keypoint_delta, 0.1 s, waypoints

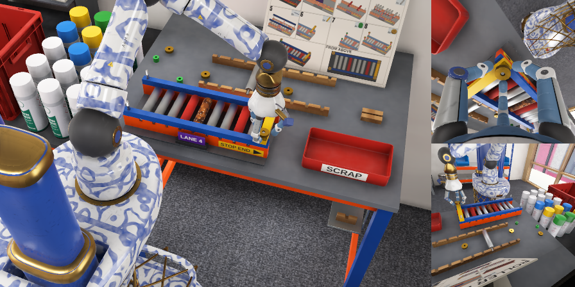R 120 973 899, -1 100 0, -100 -1 -2, 39, tips 0 -28 147, 24 13 146, -24 14 147. Base. Camera 1077, -1 75 66, 100 1 0

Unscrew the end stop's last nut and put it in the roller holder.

R500500500496500497505500502t500503500i498499501m503498500 B500500500
